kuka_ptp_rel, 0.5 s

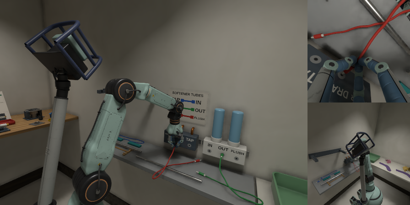R joints 19 4 98 8 60 -124, 458 -135 110, 12 0 -99, -21 98 -3, 1, tips 0 -13 148, 5 5 147, -5 3 148. Torso joints 74. Base. Camera -346 -463 542, 84 51 -19, 52 -85 4

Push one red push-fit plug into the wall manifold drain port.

PTP_REL {A1 -0.32, A2 0.92, A3 -1.37, A4 -0.17, A5 0.46, A6 0.44}
GRIP(33.3)
SET_thumb({thumb_x 0.0, thumb_y 10.0, thumb_z -8.2})
SET_index({index_x -11.8, index_y -6.5, index_z -14.3})
SET_middle({middle_x 11.4, middle_y -6.6, middle_z -15.3})
SET_base({forward -0.3, left 0.0, turn_left -0.02})
